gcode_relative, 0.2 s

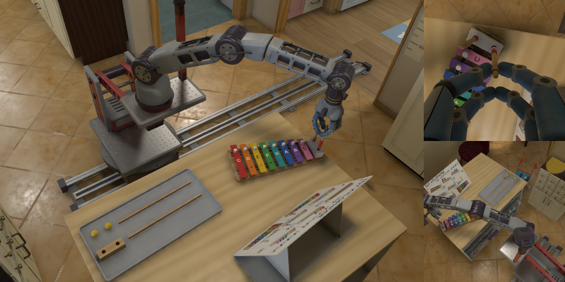R 953 372 178, 1 1 -100, 99 17 1, 4, tips 18 -8 146, 18 11 147, -18 6 146, -18 -5 146. Base. Camera 1509 -539 1204, -54 39 -75, 56 83 2

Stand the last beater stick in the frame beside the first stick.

G91 G1 X0.1 Y-0.1 Z-4.7 A0.0 B0.0 C0.0 S0.0
